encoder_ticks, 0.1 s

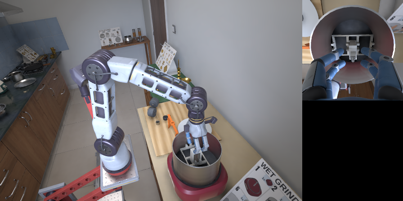R joints 28 6 112 0 61 62, 675 -204 250, 2 -1 -100, 0 -100 0, 41, tips 18 -29 146, 18 29 147, -18 29 146, -18 -27 146. Torso joints 402. Base. Camera 419 -671 870, 14 81 -56, 96 -25 -12
2363,2115,3319,2051,2745,2757,41,18,-29,146,18,29,147,-18,29,146,-18,-27,146,402,0,0,2048

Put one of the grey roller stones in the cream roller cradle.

2360,2097,3277,2051,2807,2761,60,18,-39,146,18,41,147,-18,41,146,-18,-39,146,402,0,0,2048
